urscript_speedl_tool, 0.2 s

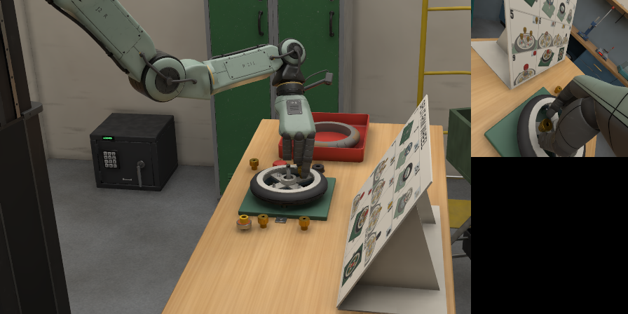R 122 733 1582, 0 100 0, 4 0 -100, 18, tips 17 31 148, 20 83 150, 8 52 82, -13 49 74. Camera 804, -2 41 91, 100 5 0

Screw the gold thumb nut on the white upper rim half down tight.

speedl(in_tool([0.000, 0.000, 0.000, 0.00, 0.00, 0.00]), a=5)
rq_move(213)
set_thumb([0.007, 0.004, 0.002])
set_index([-0.001, -0.007, 0.000])
set_middle([0.000, 0.005, 0.015])
set_ring([0.000, -0.002, 0.011])
